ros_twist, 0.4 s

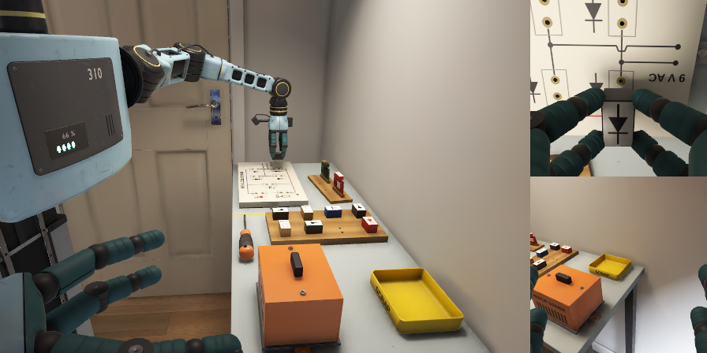R 383 -257 257, 69 71 -17, 71 -70 -2, 112, tips 19 -66 131, 19 66 131, -19 66 131, -19 -66 131. L 319 667 84, 0 -1 -100, -28 96 -1, 17, tips 19 16 130, 19 -17 131, -19 -17 131, -19 16 131. Base. Camera 481 -428 435, -17 91 -37, 98 19 1

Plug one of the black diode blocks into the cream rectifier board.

right_twist: {linear: {x: 0.000, y: 0.000, z: 0.000}, angular: {x: 0.00, y: 0.00, z: 0.00}}
right_gripper: {position: 0.112}
right_thumb: {thumb_x: 0.000, thumb_y: 0.000, thumb_z: 0.000}
right_index: {index_x: 0.000, index_y: 0.000, index_z: 0.000}
right_middle: {middle_x: 0.000, middle_y: 0.000, middle_z: 0.000}
right_ring: {ring_x: 0.000, ring_y: 0.000, ring_z: 0.000}
left_twist: {linear: {x: 0.001, y: 0.001, z: -0.019}, angular: {x: -0.01, y: 0.02, z: -0.01}}
left_gripper: {position: 0.003}
left_thumb: {thumb_x: 0.000, thumb_y: 0.000, thumb_z: 0.000}
left_index: {index_x: 0.000, index_y: 0.000, index_z: 0.000}
left_middle: {middle_x: 0.000, middle_y: 0.000, middle_z: 0.000}
left_ring: {ring_x: 0.000, ring_y: 0.000, ring_z: 0.000}
cmd_vel: {linear: {x: 0.000, y: 0.000}, angular: {z: 0.000}}
